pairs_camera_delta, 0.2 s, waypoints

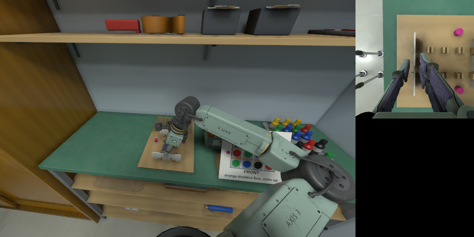R -50 146 558, -34 73 59, 11 -59 80, 20. Base. Camera 526, 0 -80 -60

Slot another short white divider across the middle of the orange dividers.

position x=-2 y=+5 z=+5 rotation rx=+0.0 ry=+0.0 rz=+0.0
